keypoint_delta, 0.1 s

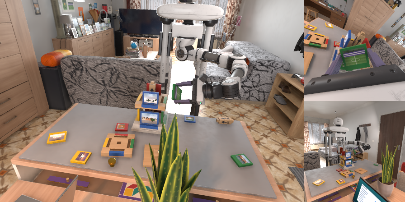R 130 349 763, -89 28 37, 11 -65 75, 75. Base. Camera 568, 1 46 89, 100 -3 0

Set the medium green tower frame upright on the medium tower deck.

R486506536478436458483488467 B500500500
